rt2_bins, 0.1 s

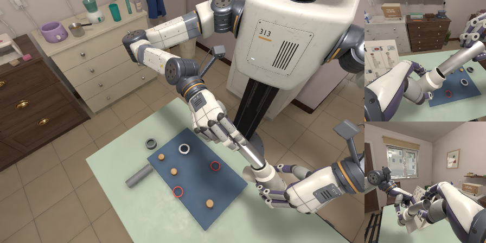R 501 38 1172, 3 81 -58, 76 36 54, 23, tips 16 26 124, 24 63 125, 6 65 125, -10 43 56, -22 42 51. L 502 149 1075, -19 -55 -81, -98 14 14, 45, tips 15 -17 124, 23 -76 125, 6 -77 125, -10 -42 56, -22 -41 51. Base. Camera 720 55 1529, -44 -35 -83, -57 82 -4

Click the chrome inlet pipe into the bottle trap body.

0 128 129 127 128 128 128 233 128 128 128 128 128 128 128 128 128 128 128 128 128 128 128 128 128 128 128 128 128 176 128 128 128 128 128 128 128 128 128 128 128 128 128 128 128 128 128 128
